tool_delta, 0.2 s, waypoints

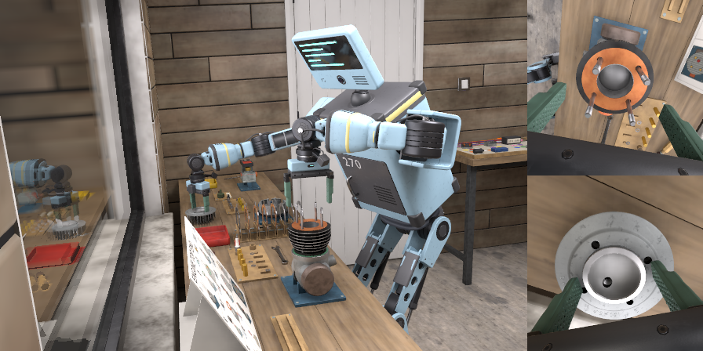R -318 610 2066, 1 100 1, 71 0 -70, 82. L 109 391 1337, -2 100 0, -98 -2 -18, 110. Base. Camera 672, -1 23 97, 100 6 0

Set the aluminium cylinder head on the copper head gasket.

R500500501500500500460 L500500500 B500500500
